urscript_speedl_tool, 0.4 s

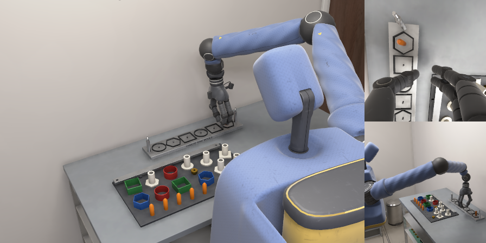R 126 920 1590, 10 99 -4, 48 -8 -87, 28, tips 0 -25 177, 15 25 178, -15 24 178. Base. Camera 1822, -3 50 87, 100 6 0

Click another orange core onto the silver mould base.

speedl(in_tool([-0.161, 0.170, 0.007, 0.05, -0.04, 0.02]), a=5)
rq_move(209)
set_thumb([0.000, 0.000, 0.000])
set_index([0.000, 0.000, 0.000])
set_middle([0.000, 0.000, 0.000])
set_base([0.000, 0.000, 0.000])
